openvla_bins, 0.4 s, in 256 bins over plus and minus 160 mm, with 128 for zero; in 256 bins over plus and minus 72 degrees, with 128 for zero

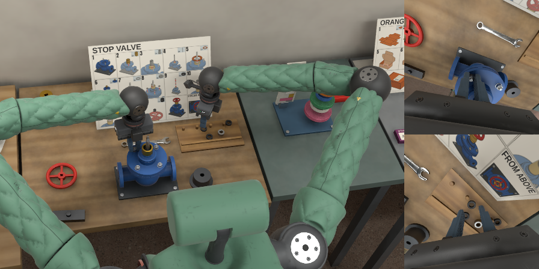R 11 -51 2065, -10 61 79, 34 -72 60, 33. L -216 39 1861, -8 66 75, 94 -21 28, 12. Base. Camera 2437, 10 -61 -79

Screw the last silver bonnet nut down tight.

128 128 128 128 128 128 77 128 128 128 126 140 144 63 128 128 128
